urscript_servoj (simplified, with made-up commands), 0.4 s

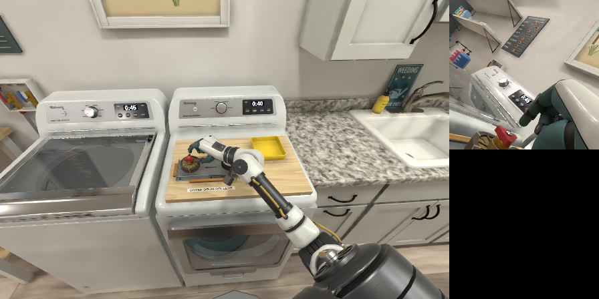R joints 8 30 111 66 -36 -31, 566 -242 1068, 65 35 -67, 57 36 74, 17, tips 15 24 124, 15 68 125, 6 44 75, -10 40 66, -21 39 60. Torso joints 431. Base. Head -33 40. Camera 64 -51 1544, 64 -41 -65, -54 -84 0
servoj([0.1417, 0.5295, 1.9326, 1.1549, -0.6198, -0.5464])
rq_move(210)
set_thumb([0.015, 0.024, 0.124])
set_index([0.015, 0.068, 0.125])
set_middle([0.006, 0.044, 0.075])
set_ring([-0.010, 0.040, 0.066])
set_little([-0.021, 0.039, 0.060])
set_torso([0.431])
set_base([0.000, 0.000, 0.0000])
set_head([-0.5727, 0.7001])

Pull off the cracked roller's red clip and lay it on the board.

servoj([0.1748, 0.4567, 1.8778, 1.1438, -0.6454, -0.6123])
rq_move(211)
set_index([0.015, 0.069, 0.125])
set_ring([-0.010, 0.040, 0.065])
set_little([-0.021, 0.039, 0.059])
set_base([0.000, 0.000, 0.0001])
